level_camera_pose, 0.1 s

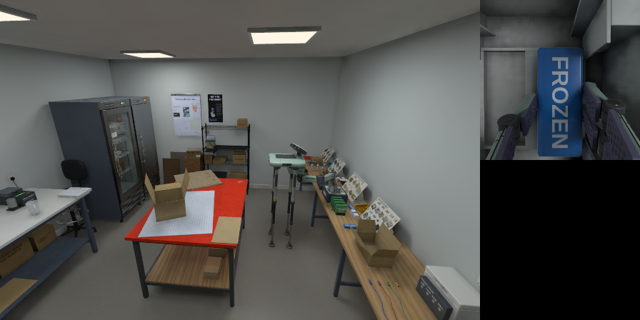R 1216 1381 2604, -3 96 -26, -99 0 11, 49. Base. Camera 2255, 0 33 94, 100 0 0
R804845901497596474401500511049 B500500500

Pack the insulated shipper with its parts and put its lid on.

R804847901497596474401500511038
